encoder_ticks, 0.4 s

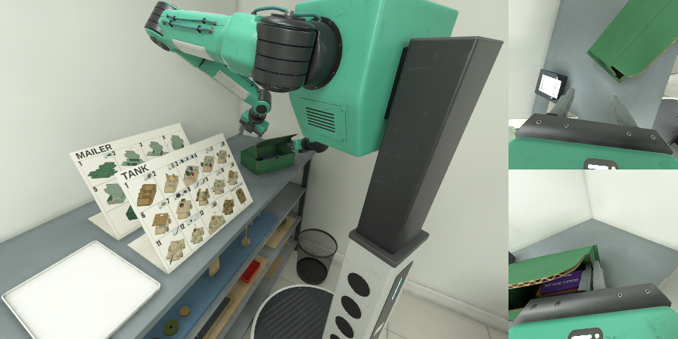R joints 64 49 -123 115 -29 -78 125, 543 -261 114, 94 -5 -35, -6 -100 -3, 2. L joints 100 15 -128 120 43 -63 62, 515 24 209, 53 -9 -84, -76 -48 -43, 71. Torso joints 834. Base. Camera -300 574 547, 73 -52 -45, -57 -82 3
2776,2607,646,3353,1714,1161,3475,2,3190,2218,592,3412,2542,1327,2750,71,834,0,0,2048

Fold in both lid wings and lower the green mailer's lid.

2776,2607,647,3352,1714,1162,3477,0,3253,2089,640,3217,3028,1415,2212,100,834,0,0,2048
